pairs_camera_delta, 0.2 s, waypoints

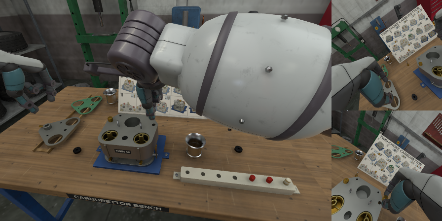R -40 0 478, 2 78 63, 14 -63 77, 3, tips 21 41 153, 25 72 155, 8 56 79. L -366 -27 453, 0 81 59, -19 58 -79, 23, tips 21 -28 154, 23 -88 155, 8 -54 93. Camera 1284, -1 -81 -59

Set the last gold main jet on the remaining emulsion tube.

R: position x=+0 y=+12 z=+10 rotation rx=+0.3 ry=-1.1 rz=-0.5 grip=-3 thumb thumb_x=+2 thumb_y=+11 thumb_z=-3 index index_x=+2 index_y=-11 index_z=-3 middle middle_x=+0 middle_y=+0 middle_z=+0 | L: position x=+0 y=+0 z=+0 grip=+1 thumb thumb_x=+0 thumb_y=+0 thumb_z=+0 index index_x=+0 index_y=+0 index_z=+0 middle middle_x=+0 middle_y=+0 middle_z=+0
